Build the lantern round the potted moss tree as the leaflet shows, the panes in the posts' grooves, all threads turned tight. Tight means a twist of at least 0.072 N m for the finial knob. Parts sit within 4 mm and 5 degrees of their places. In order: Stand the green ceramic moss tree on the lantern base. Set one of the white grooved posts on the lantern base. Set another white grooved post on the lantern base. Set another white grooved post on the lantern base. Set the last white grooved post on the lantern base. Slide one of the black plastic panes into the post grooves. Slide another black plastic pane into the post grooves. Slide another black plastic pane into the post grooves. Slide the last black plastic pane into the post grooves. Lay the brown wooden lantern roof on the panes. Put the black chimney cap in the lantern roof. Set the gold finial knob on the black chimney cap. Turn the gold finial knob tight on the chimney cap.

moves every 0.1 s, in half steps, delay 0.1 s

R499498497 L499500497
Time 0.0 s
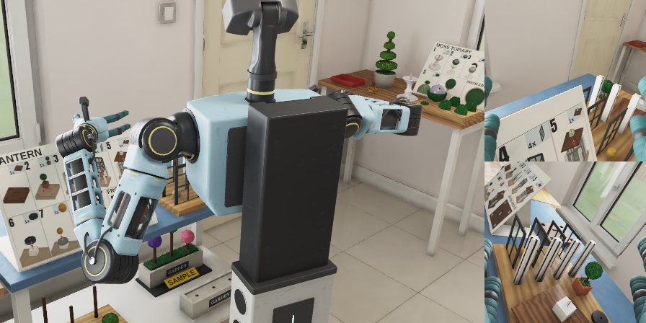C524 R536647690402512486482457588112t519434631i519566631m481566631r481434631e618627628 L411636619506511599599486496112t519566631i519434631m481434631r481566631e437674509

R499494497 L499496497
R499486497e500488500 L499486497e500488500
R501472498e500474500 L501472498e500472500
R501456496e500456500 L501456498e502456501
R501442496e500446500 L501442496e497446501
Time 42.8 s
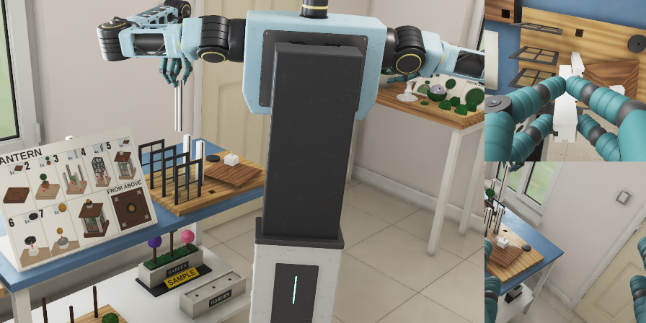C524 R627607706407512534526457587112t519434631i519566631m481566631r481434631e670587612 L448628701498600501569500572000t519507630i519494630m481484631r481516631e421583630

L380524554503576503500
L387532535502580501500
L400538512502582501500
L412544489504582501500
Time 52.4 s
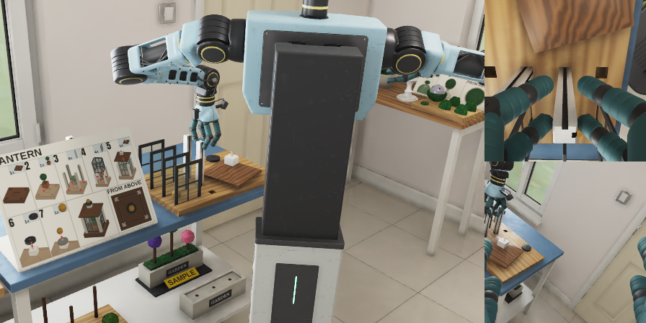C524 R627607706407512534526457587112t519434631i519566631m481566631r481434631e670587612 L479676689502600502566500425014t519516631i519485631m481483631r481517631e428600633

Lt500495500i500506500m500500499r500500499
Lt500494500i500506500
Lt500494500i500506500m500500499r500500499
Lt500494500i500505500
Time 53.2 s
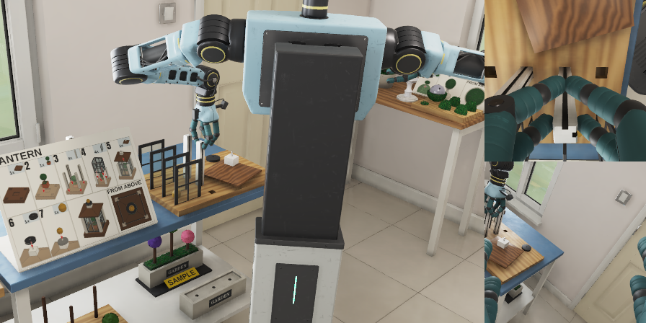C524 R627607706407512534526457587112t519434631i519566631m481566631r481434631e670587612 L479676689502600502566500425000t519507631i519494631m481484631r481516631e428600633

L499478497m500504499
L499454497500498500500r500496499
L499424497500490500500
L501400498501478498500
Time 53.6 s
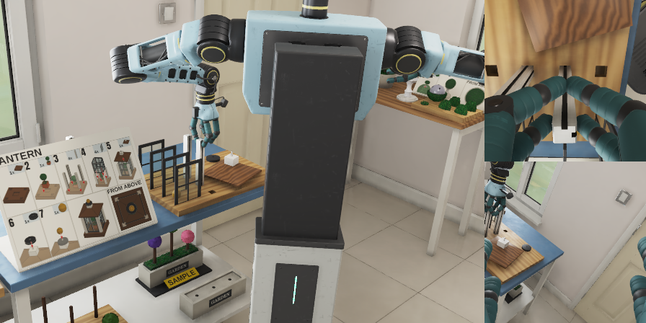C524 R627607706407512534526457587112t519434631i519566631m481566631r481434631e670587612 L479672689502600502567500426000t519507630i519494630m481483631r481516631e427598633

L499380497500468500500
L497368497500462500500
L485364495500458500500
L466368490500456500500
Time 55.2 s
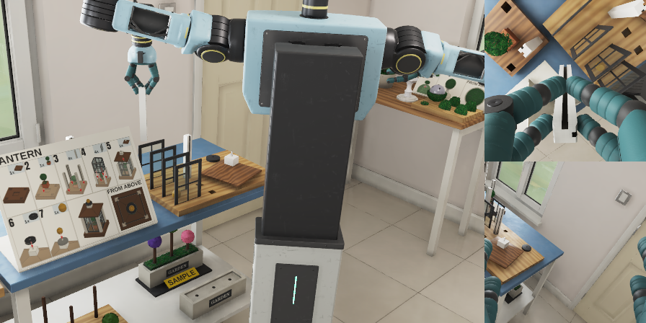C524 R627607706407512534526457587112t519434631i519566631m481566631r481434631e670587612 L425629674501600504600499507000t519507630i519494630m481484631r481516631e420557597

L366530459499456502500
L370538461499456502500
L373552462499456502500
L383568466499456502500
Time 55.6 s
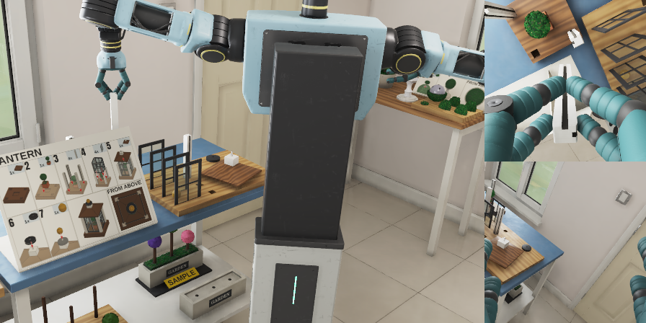C524 R627607706407512534526457587112t519434631i519566631m481566631r481434631e670587612 L404634668500600503595499531000t519507630i519494630m481484631r481516631e420556595

L406590472499456502500
L431610479501458503500
L462624488501458503500
L484626492501462503500
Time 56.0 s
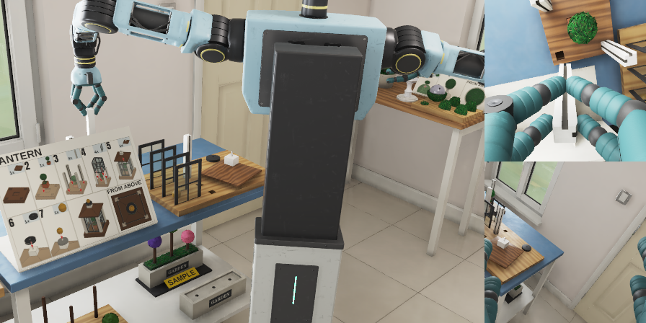C524 R627607706407513534526457587112t519434631i519566631m481566631r481434631e670587612 L389648664500600503585499553000t519507630i519494630m481484631r481516631e418561600

L497610497499470502500
L503586497499480502500
L505552498
L505526498501494503500
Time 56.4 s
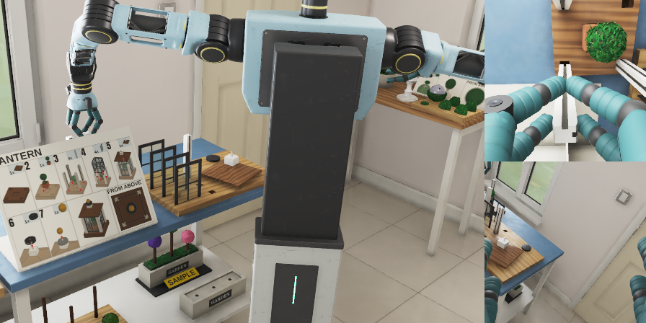C524 R627607706407513534526457587112t519434631i519566631m481566631r481434631e670587612 L387665663499600502575499566000t519507630i519494630m481484631r481516631e417567606

L503508499
hold
hold
hold
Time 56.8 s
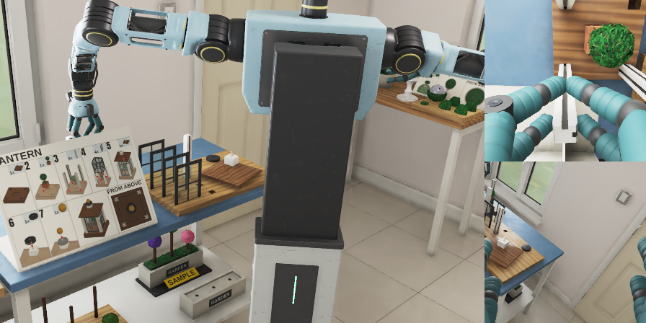C524 R627607706407512534526457587112t519434631i519566631m481566631r481434631e670587612 L387667663498600503574500568000t519507630i519494630m481484631r481516631e417568606

hold
hold
hold
hold
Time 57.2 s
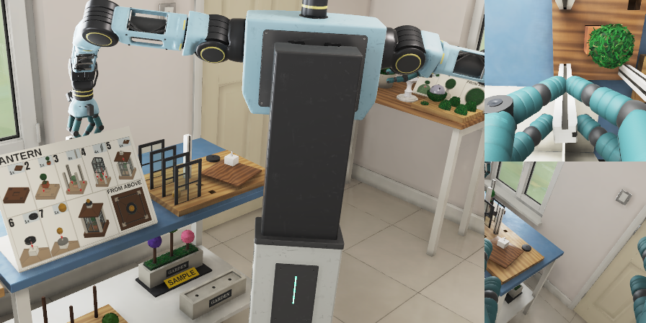C524 R627607706407512534526457587112t519434631i519566631m481566631r481434631e670587612 L387667663498600503574500568000t519507630i519494630m481484631r481516631e417568606

hold
L501500496500502500500
L504500495500506500500
L505502491500508500500
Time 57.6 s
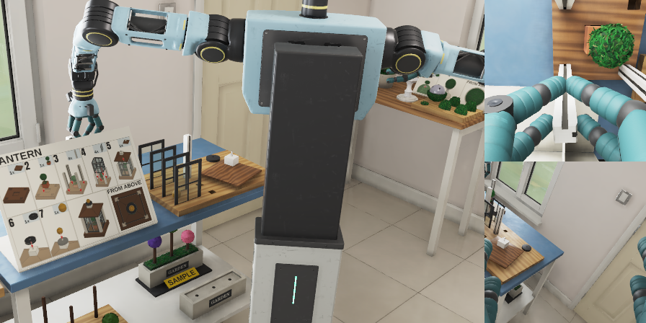C524 R627607706407512534526457587112t519434631i519566631m481566631r481434631e670587612 L388668663498600503574500567000t519507630i519494630m481484631r481516631e417568606

L505506493
L504510495
L501512496
L501514498
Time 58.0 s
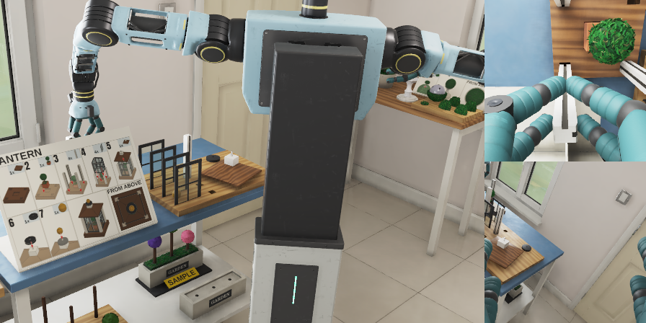C524 R627607706407512534526457587112t519434631i519566631m481566631r481434631e670587612 L388669662498600503576500565000t519507630i519494630m481484631r481516631e417568606

L501514498
L501514498
L501514498
L500514500498500499500
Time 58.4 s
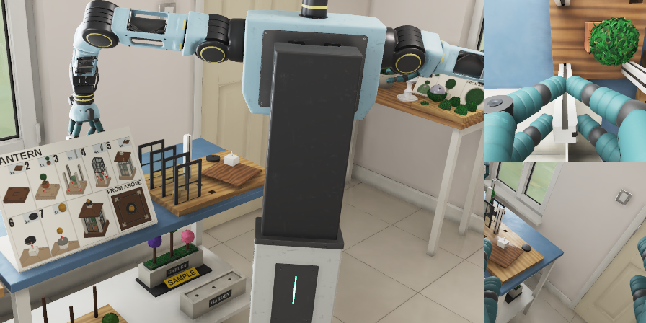C524 R627607706407512534526457587112t519434631i519566631m481566631r481434631e670587612 L388671662498600503576500565000t519507630i519494630m481484631r481516631e417569607

L500514500
L499514502
L500514500
L498514499498500499500
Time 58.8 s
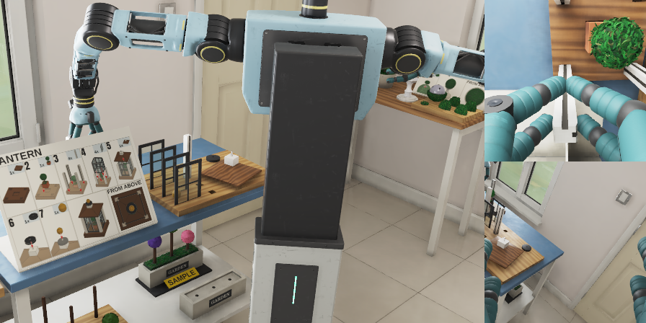C524 R627607706407512534526457587112t519434631i519566631m481566631r481434631e670587612 L388674663498600502576500565000t519507630i519494630m481484631r481516631e417571609

L498512499
hold
hold
hold
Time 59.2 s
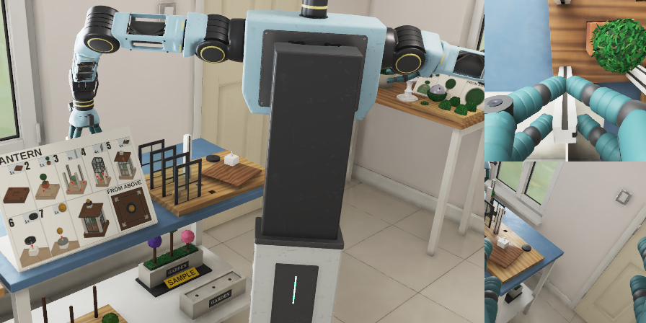C524 R627607706407512534526457587112t519434631i519566631m481566631r481434631e670587612 L388676663499600501576500565000t519507630i519494630m481484631r481516631e417573610

hold
L501500498t500501500i500501500m500503499r500497499
Lt500507501i500493501m500499500r500501500
Lt500514501i500485501m500495500r500505500
Lt500514500i500484500m500494500r500506500
Li500488500m500494500r500506500
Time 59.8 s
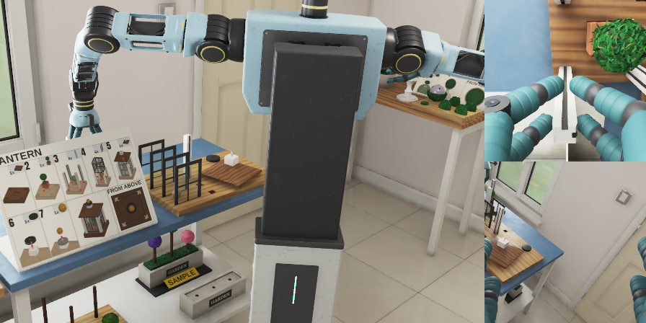C524 R627607706407512534526457587112t519434631i519566631m481566631r481434631e670587612 L388676663499600501576500565014t519516631i519486631m481481631r481519631e417573610

hold
Lm500498500r500502500
hold
hold
L501474498
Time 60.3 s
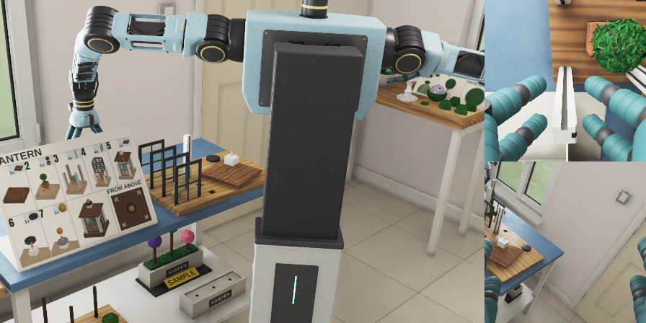C524 R627607706407512534526457587112t519434631i519566631m481566631r481434631e670587612 L388676663499600501576500565029t519523631i519477631m481477631r481523631e417573610

L504450499t500501500i500499500m500499500r500501500
L524426511504500501500
L549418522506500502500e504460461
L578424537509500505500
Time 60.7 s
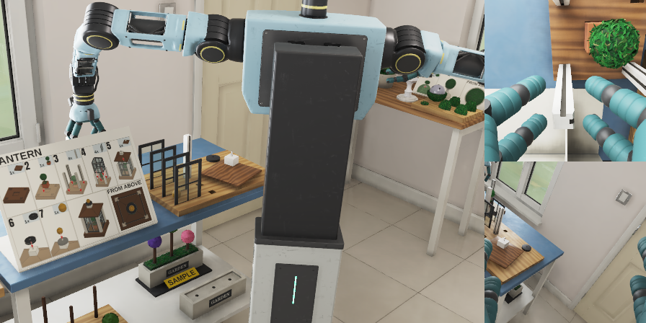C524 R627607706407512534526457587112t519434631i519566631m481566631r481434631e670587612 L389668664498600502576500565031t519524631i519476631m481476631r481524631e417567606

L600440547512500509500
L614456555515498512500
L621470559519498513500
L623478560517498511500
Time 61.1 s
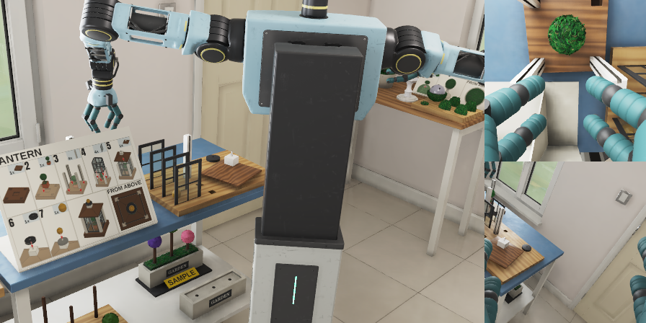C524 R627607706407512534526457587112t519434631i519566631m481566631r481434631e670587612 L405659672493599508576500565031t519524631i519476631m481476631r481524631e418563603

L625484561514500507500
L625490561
L624494562502500501500
L622500564496498494500
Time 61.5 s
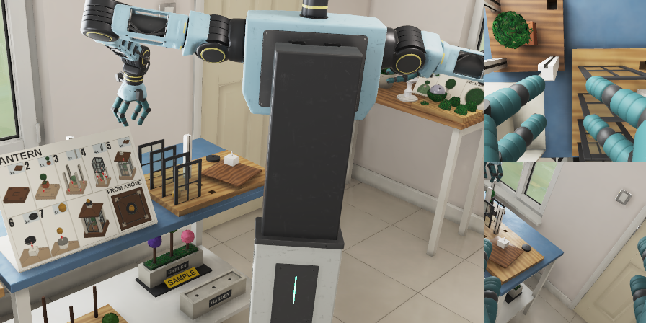C524 R627607706407512534526457587112t519434631i519566631m481566631r481434631e670587612 L425656682488598515576500565031t519524631i519476631m481476631r481524631e417568608

L622504564491498490500
L620510563485498488500
L620518561483500487500
L613530558485500488500
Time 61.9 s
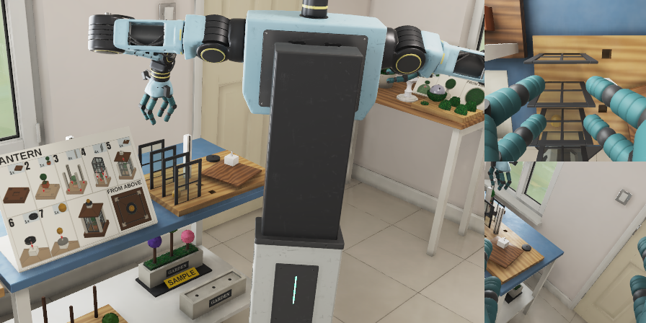C524 R627607706407513534526457587112t519434631i519566631m481566631r481434631e670587612 L444657693492599509575500566031t519524631i519476631m481476631r481524631e419583622

L603544550489500490500e545572587
L574550536
L544550518
L519536507
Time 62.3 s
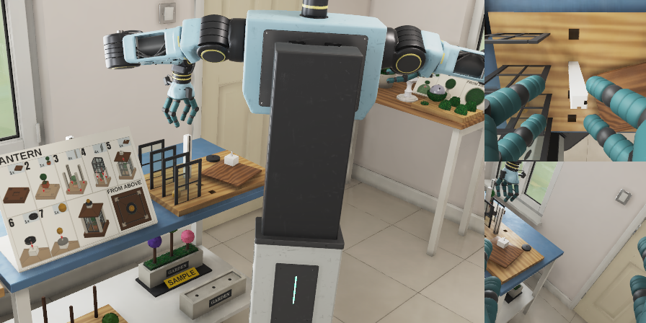C524 R627607706407512534526457587112t519434631i519566631m481566631r481434631e670586612 L460664701497600502575500566031t519524631i519476631m481476631r481524631e425593634

L506520500
L501508498
hold
hold
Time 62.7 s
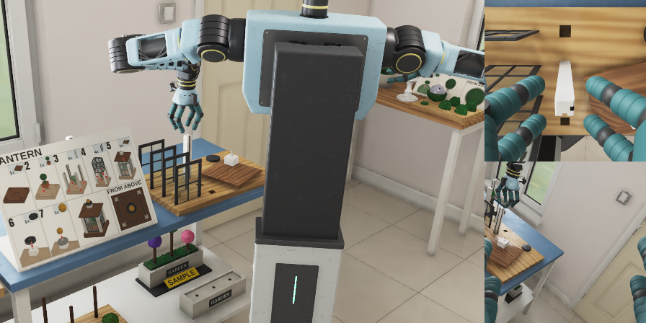C524 R627607706407512534526457587112t519434631i519566631m481566631r481434631e670586612 L461668701498600503575500566031t519524631i519476631m481476631r481524631e426594635

hold
L498516499500498500500
L496534501
L496546501
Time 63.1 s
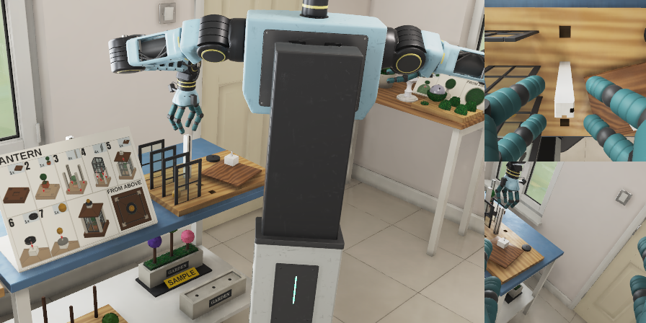C524 R627607706407512534526457587112t519434631i519566631m481566631r481434631e670586612 L461670702498600503575500567031t519524631i519476631m481476631r481524631e427595635

L498544499t500496500i500505500m500505500r500495500
L498532499
L499516497t500496500i500505500m500505500r500495500
Lt500496500i500505500m500505500r500495500
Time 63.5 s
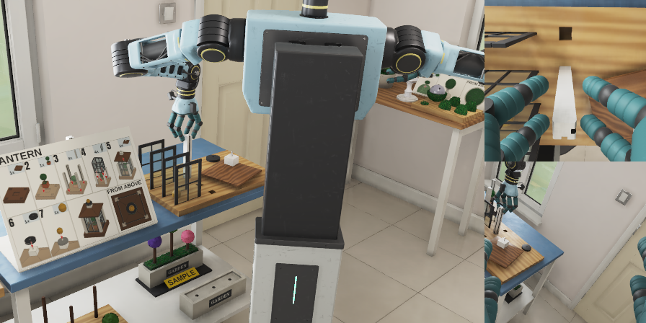C524 R627607706407512534526457587112t519434631i519566631m481566631r481434631e670586612 L461676702498600502574500567024t519520631i519480631m481480631r481520631e428597636

Lt500496500i500505500m500505500r500495500
Lt500496500i500505500m500505500r500495500
Lt500496500i500505500m500505500r500495500
Lt500496500i500505500m500500499r500500499
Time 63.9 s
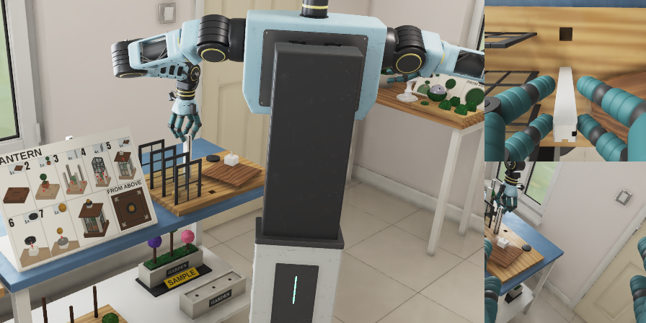C524 R627607706407512534526457587112t519434631i519566631m481566631r481434631e670586612 L461676702498600503574500567014t519516631i519486631m481483632r481517632e428597636

Lt500496500i500505500m500500499r500500499
Lt500496500i500505500
Lt500496500i500505500
Lt500496500i500505500
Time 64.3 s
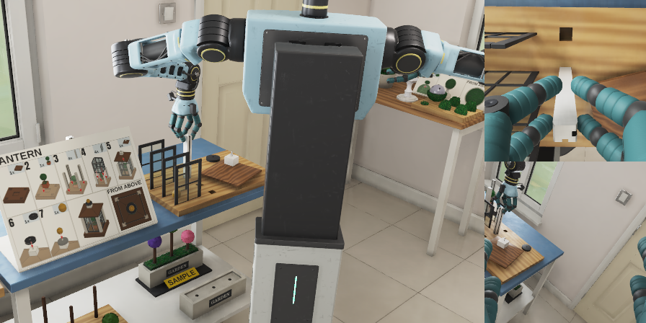C524 R627607706407512534526457587112t519434631i519566631m481566631r481434631e670586612 L461676702498600503574500567003t519511631i519491631m481483631r481517631e428597636

Lt500496500i500505500m500500501r500500501
Lt500496500m500500501r500500501
Lt500496500m500500501r500500501
Lt500497499i500506498m500506498r500494498
L501496498t500496499i500507497m500507498r500493498
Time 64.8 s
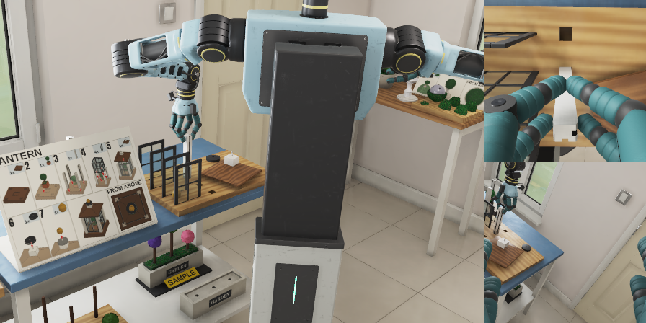C524 R627607706407512534526457587112t519434631i519566631m481566631r481434631e670586612 L461676702498600503574500567000t519507631i519494632m481483632r481517632e428597636

L501476498t500496498i500508497m500507498r500493498
L501452498500502500500
L498418499500516500500
L498392499500534500500
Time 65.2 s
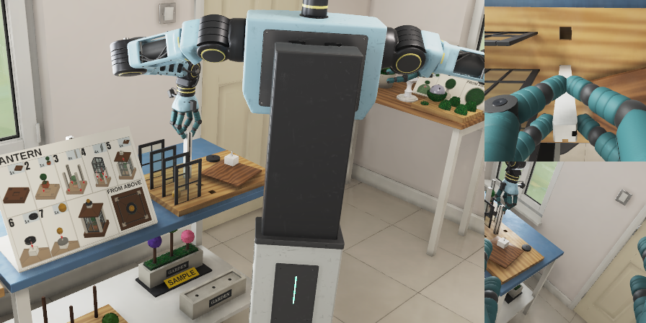C524 R627607706407512534526457587112t519434631i519566631m481566631r481434631e670586612 L461670702498600503576500565000t519507631i519495632m481484631r481516631e427595635

L499372497500548500500t500497499i500506497
L497360497500556500500
L480358497498560499500
L458366499497562501500t500497498
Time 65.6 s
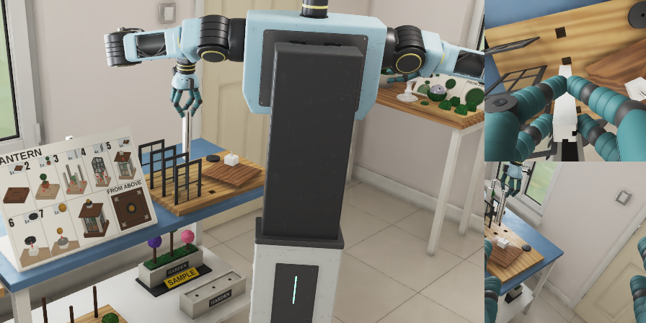C524 R627607706407512534526457587112t519434631i519566631m481566631r481434631e670586612 L460649702498600504591500542000t519507631i519495632m481484631r481516631e423587633

L421394501497562501500
L389426500498562499500t500498498i500505497
L366460500498562499500
L355488500498562499500
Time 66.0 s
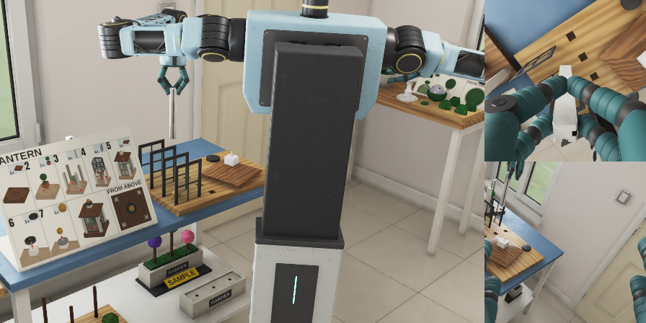C524 R627607706407512534526457587112t519434631i519566631m481566631r481434631e670587612 L445635702500600504600500508000t519508630i519495631m481484631r481516631e420581627

L353512501500562500500
L354530502500562500500
L359546502502562501500
L363558501501562503500i500504498
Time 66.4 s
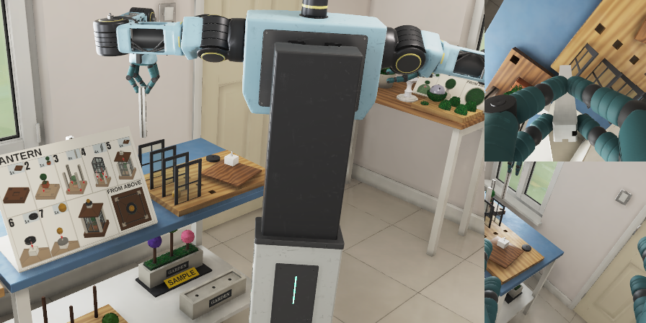C524 R627607706407512534526457587112t519434631i519566631m481566631r481434631e670587612 L422638703502600503597499474000t519508630i519495631m481484631r481516631e419580625

L370574499501562503500
L383588500501562503500t500498499
L403604498501560503500
L424612498501558503500
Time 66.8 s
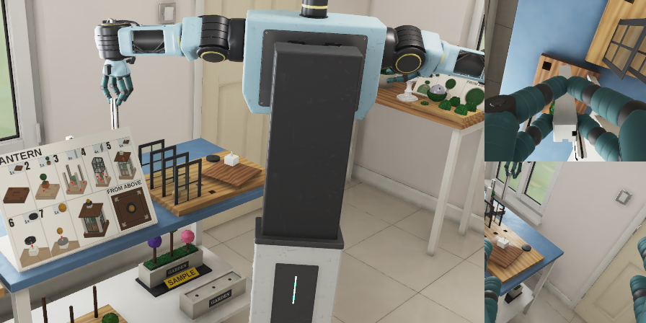C524 R627607706407513534526457587112t519434631i519566631m481566631r481434631e670586612 L402651703503600502582499443000t519508630i519495631m481484631r481516631e421584629

L451604499501546503500r500494498
L475586497501532503500
L492556499
L499528497
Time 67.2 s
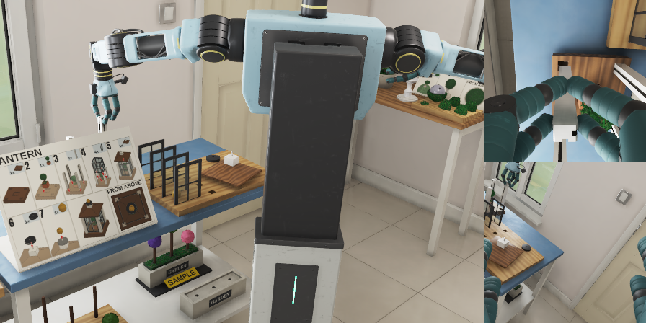C524 R627607706407513534526457587112t519434631i519566631m481566631r481434631e670586612 L396666703503600502568499427000t519508630i519495631m481484631r481516631e425591635

L501510498501502503500
hold
hold
hold
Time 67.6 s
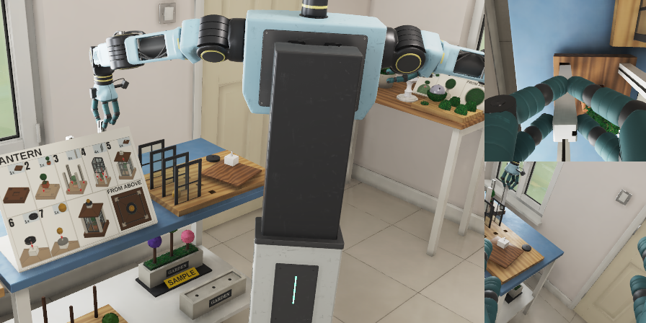C524 R627607706407512534526457587112t519434631i519566631m481566631r481434631e670586612 L396667703502600502568500426000t519508630i519495631m481484631r481516631e425591635

hold
L501498498500502500500t500498499i500503498
L501500498500506500500
L501504498
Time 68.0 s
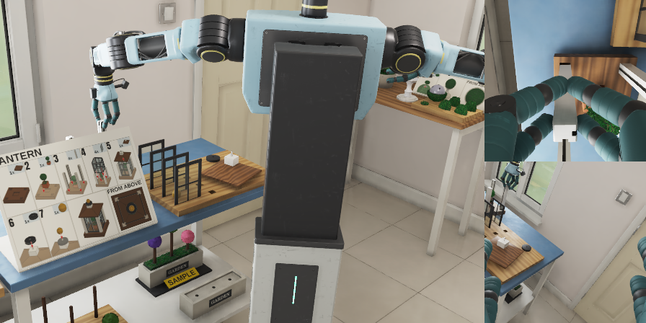C524 R627607706407512534526457587112t519434631i519566631m481566631r481434631e670586612 L396667703502600502567500426000t519508630i519495630m481484631r481516631e426591635

L503508499
L501512498
L501514498
L501514498
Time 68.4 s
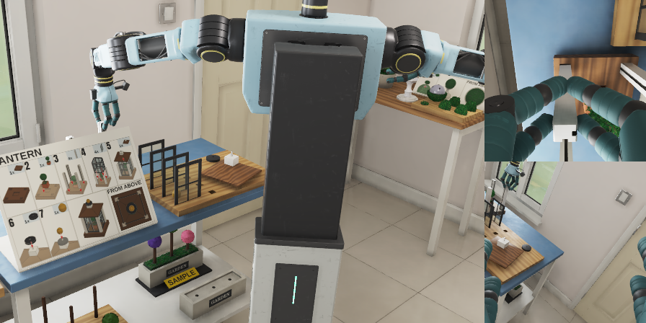C524 R627607706407512534526457587112t519434631i519566631m481566631r481434631e670586612 L396669704503600502566500425000t519508630i519495630m481484631r481516631e426592636

L501514498
L501514498
L501514498
L501514498
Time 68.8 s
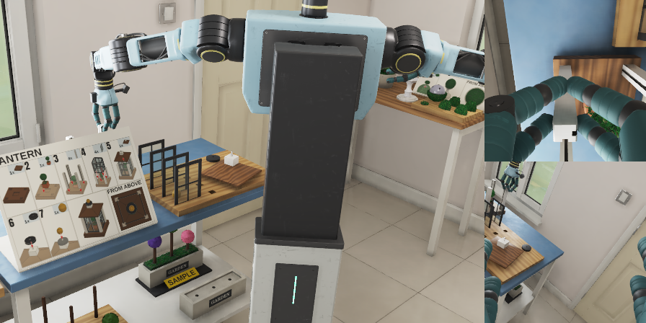C524 R627607706407512534526457587112t519434631i519566631m481566631r481434631e670586612 L396672704503600502566500425000t519508630i519495630m481484631r481516631e427594637

L501512498
L503514497
L501514496
L501512496
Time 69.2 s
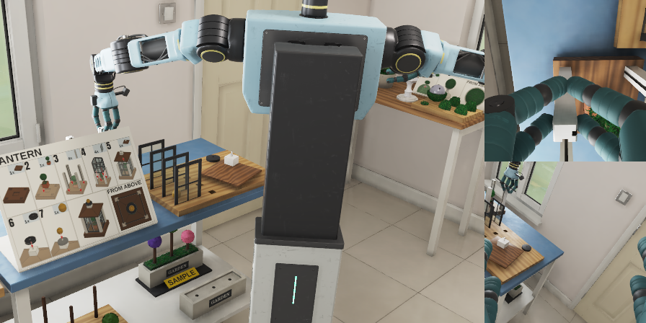C524 R627607706407512534526457587112t519434631i519566631m481566631r481434631e670586612 L396674704503600502566500425000t519508630i519495630m481484631r481516631e428595638

Lm500506498
L501502498
hold
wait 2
Lt500501500i500501499m500505498r500495498
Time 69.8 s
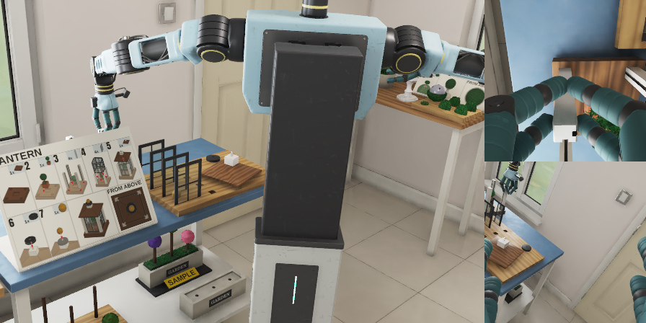C524 R627607706407512534526457587112t519434631i519566631m481566631r481434631e670586612 L396675704502600502566500425000t519508630i519495630m481484631r481516631e428595638

Lt500509501i500491501m500500499r500500499
Lt500516501i500482501m500494500r500506500
Lt500516501i500481501m500493500r500507500
Lt500510500m500493500r500507500
Lt500503500i500494500m500496500r500504500
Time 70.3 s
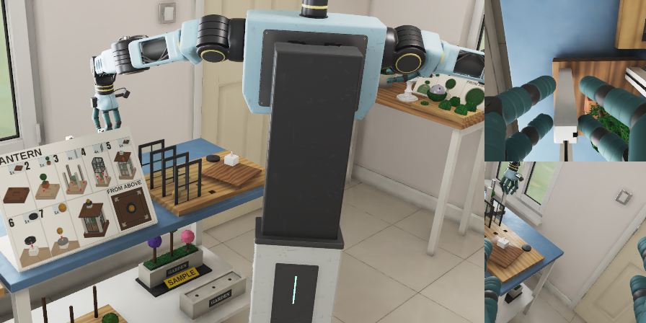C524 R627607706407512534526457587112t519434631i519566631m481566631r481434631e670586612 L396675704502600502566500425028t519523631i519479631m481479631r481521631e428595638

Lm500499500r500501500
hold
Lt500499500
hold
Li500501500
Lt500499500
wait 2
L501476498
L503454497t500495500i500505500m500505500r500495500
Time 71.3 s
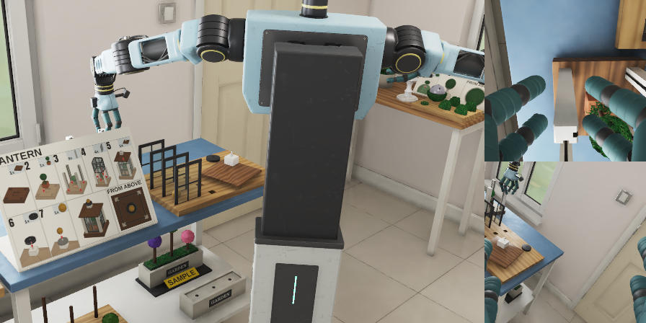C524 R627607706407512534526457587112t519434631i519566631m481566631r481434631e670586612 L396675704502600502566500425030t519523631i519477631m481477631r481523631e428595638

L517426494503500499500t500497499i500506499m500505499r500495499
L538414488506500496500t500496500i500505500m500504500r500496500
L568422484508500495500t500496499i500507498m500507498r500493498
L596440477509500493500t500498500i500501500m500501500r500499500
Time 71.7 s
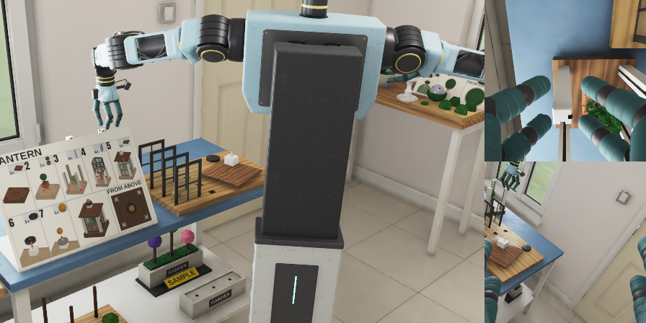C524 R627607706407512534526457587112t519434631i519566631m481566631r481434631e670586612 L399664703503600504566501425021t519519631i519482631m481481631r481519631e422588630

L616466474508500490500t500496499i500507498m500507498r500493498
L627490472507500488500t500501501i500498501m500498501r500502501
L629512473507500486500
L625528473507500486500
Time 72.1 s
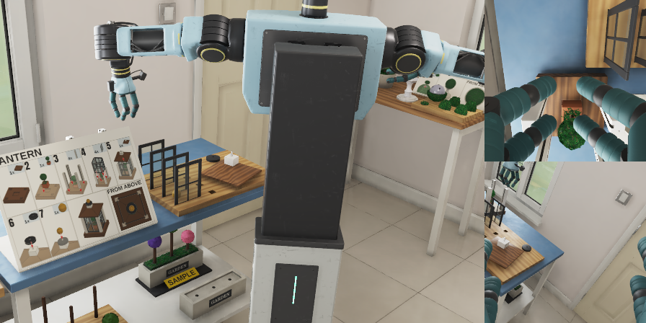C524 R627607706407512534526457587112t519434631i519566631m481566631r481434631e670587612 L417659700506599509566503425015t519517631i519485630m481485630r481515630e419581621

L609548476507500488500
L590564480507500488500
L561568486
L535560492503500492500
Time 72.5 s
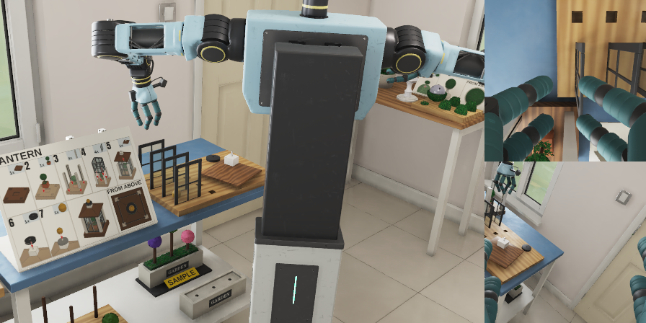C524 R627607706407512534526457587112t519434631i519566631m481566631r481434631e670587612 L434667697512598513566501425020t519518631i519482631m481482631r481518631e419582620

L515540495
hold
hold
hold
